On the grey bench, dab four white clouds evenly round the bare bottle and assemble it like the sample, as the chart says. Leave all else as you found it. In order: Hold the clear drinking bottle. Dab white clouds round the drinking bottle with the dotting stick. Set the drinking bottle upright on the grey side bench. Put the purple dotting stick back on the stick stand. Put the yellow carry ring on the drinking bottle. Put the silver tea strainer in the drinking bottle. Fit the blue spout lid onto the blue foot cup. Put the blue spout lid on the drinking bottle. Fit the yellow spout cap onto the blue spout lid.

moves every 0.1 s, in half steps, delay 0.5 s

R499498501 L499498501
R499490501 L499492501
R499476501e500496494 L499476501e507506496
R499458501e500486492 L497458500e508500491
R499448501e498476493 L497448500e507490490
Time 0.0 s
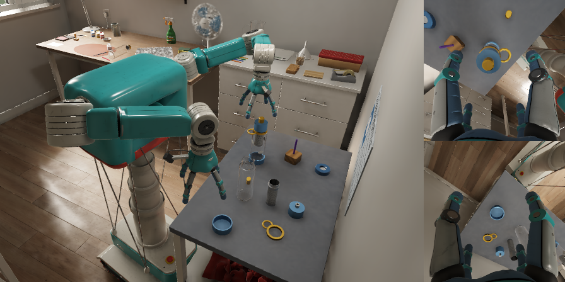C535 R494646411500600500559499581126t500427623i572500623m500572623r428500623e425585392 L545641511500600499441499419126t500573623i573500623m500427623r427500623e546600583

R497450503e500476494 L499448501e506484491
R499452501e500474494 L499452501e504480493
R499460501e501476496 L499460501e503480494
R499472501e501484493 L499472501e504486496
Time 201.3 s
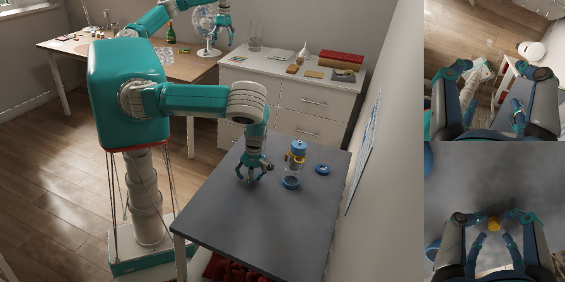C535 R539695472500600500401500512041t500473623i528500623m500528623r473500623e522590424 L514612627500600500581500559093t500553623i554500623m500447623r447500623e448579650

Ri509500504r491500504
Rt500503501i499500502m500499502r501500502
Ri496500500r504500500
Rt500505500i494500500m500495500r506500500
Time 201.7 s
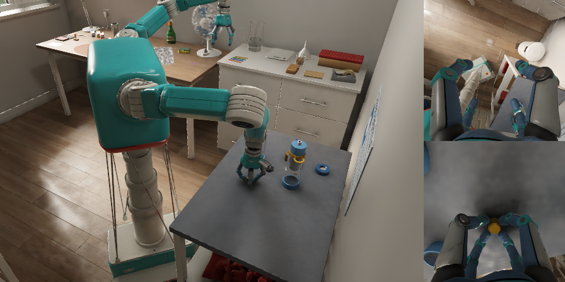C535 R539695472500600500401500512026t500479622i519500621m500519621r482500621e522591423 L514612627500600500581500559093t500553623i554500623m500447623r447500623e448579650

Rt500506500i494500500m500494500r506500500
Rt500505500i494500500m500494500r506500500
Rt500505500i494500500m500494500r506500500
Rt500501499m500499499
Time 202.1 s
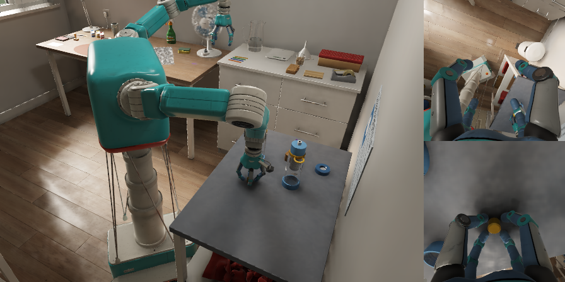C535 R539695472500600500401500512029t500479623i522500624m500522624r479500624e522591423 L514612627500600500581500559093t500553623i554500623m500447623r447500623e448579650

Rt500514492i480500488m500480488r520500488
Rt500525482i465500471m500464472r535500471
Rt500532474i457500456m500457458r542500456
Ri459500458r541500458
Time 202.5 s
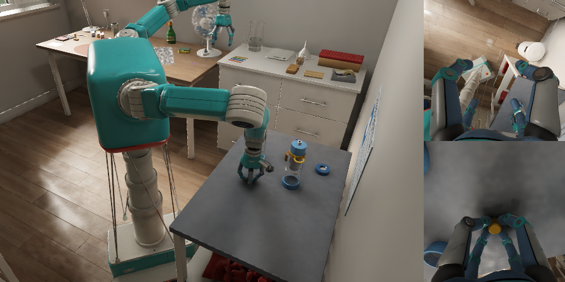C535 R539695472500600500401500512019t500484624i517500624m500517624r484500624e522591423 L514612627500600500581500559093t500553623i554500623m500447623r447500623e448579650

Rt500529476i459500459m500458459r540500459
Rt500528477r540500460
hold
hold
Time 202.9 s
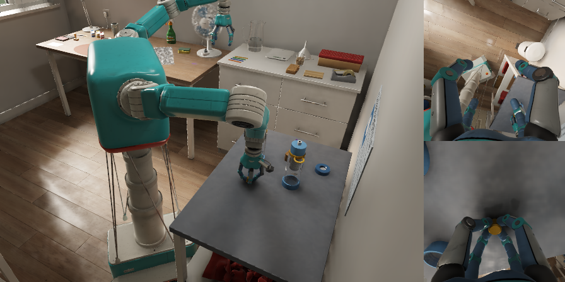C535 R539695472500600500401500512014t500487622i514500623m500515623r487500623e522591423 L514612627500600500581500559093t500553623i554500623m500447623r447500623e448579650

R499486499t500528478r539500462
R499472499
R501448499
R503426497
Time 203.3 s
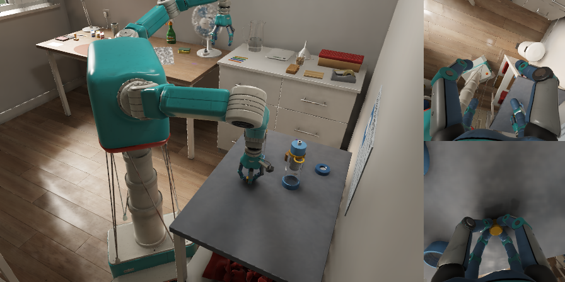C535 R539695472500600500401500512014t500488621i515500623m500516623r488500622e522591423 L514612627500600500581500559093t500553623i554500623m500447623r447500623e448579650

R506408494499500501500
R511400491
R515402493499500501500e471454481
R521410493
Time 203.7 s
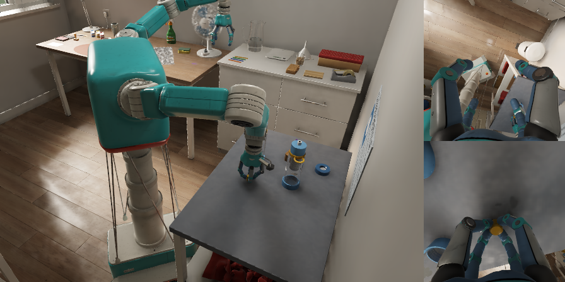C535 R539690472500600500401500512014t500488621i515500623m500516623r488500622e520588421 L514612627500600500581500559093t500553623i554500623m500447623r447500623e448579650

R531414494497500500500
R544418495496500501500
R555422498t500527479i458501458m501458458r539501462
R564428500499500501500i458501458m501458458r539501462
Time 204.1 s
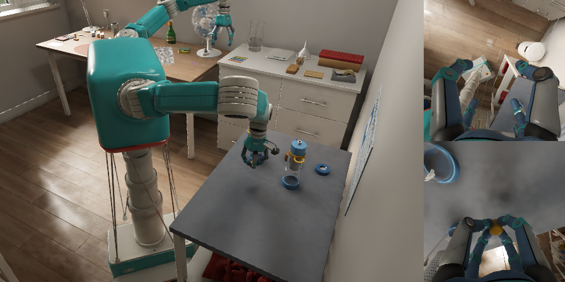C535 R541670470499600500401499512014t500488621i515500623m500516623r488500622e514578416 L514612627500600500581500559093t500553623i554500623m500447623r447500623e448579650

R572430500499500501500i458501458m501458458r539501462
R578432503i458501458m501458458r539501462
R575440503499500501500i458501457m501458458r539502462
R568452502i458501457m501458458r539502462e522494549
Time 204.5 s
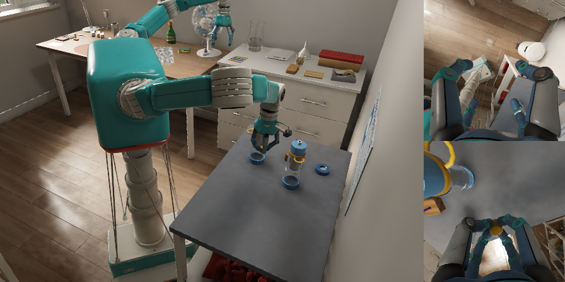C535 R552651469498600498401499512014t500488621i515500623m500516623r488500622e512573416 L514612627500600500581500559093t500553623i554500623m500447623r447500623e448579650

R555474501i458502457m501458458r538502462
R541492501499500499500i458502458m501458458r538502463
R523508500i458502458m501457458r538502463
R510512498t501527480i458502458m501457458r538502463
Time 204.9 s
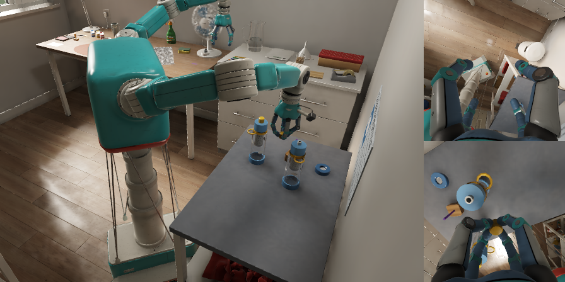C535 R566639470497600497401497512014t500488621i515500623m500516623r488500622e516572424 L514612627500600500581500559093t500553623i554500623m500447623r447500623e448579650

R501508499i458502457m501457458r538502463
Ri458502457m501457458r538502463
Rt501527480i458502457m501458458r538502463
Rt501527480i458502457m501458458r538502463
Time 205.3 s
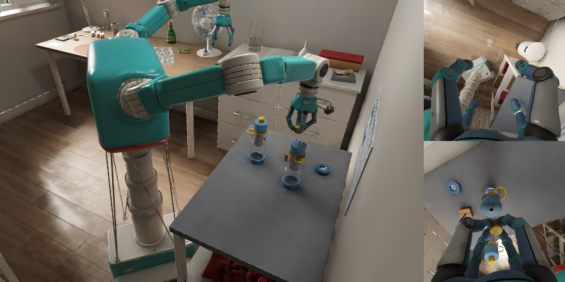C535 R576637470496600497401497512014t500488621i515500623m500516623r488500622e519573431 L514612627500600500581500559093t500553623i554500623m500447623r447500623e448579650

Rt501527480i458502457m501457457r538502463
Rt501527480i458502457m501457457r538502463
Rt501527480i458502457m502457457r538502463
Rt501527480i458502457m502458457r538502464
Ri458502457m502458457r538502464
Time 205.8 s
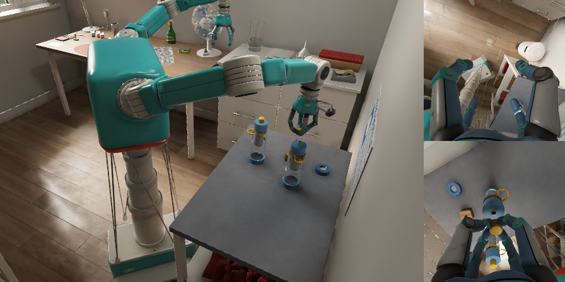C535 R576638470497600497401497512014t500488621i515500623m500516623r488500622e520574431 L514612627500600500581500559093t500553623i554500623m500447623r447500623e448579650

R499500499500500494500t501526480i458502457m502457457r538502464
R497504497501500487500t501526480i458502456m502457457r538502464
R496510493502500477500t501526480i458502456m502457457r538503464
R496514493504500473500t501526480i458502456m502457457r538503464
R494514494504500473500t501526481i458502456m502457457r538503464
R496512496504500476500t501526481i458502456m502457457r538503464
R499512496501500482500t501526481i458502456m502457457r538503464
R497510497501500487500t501526481i458502456m502457457r538503465
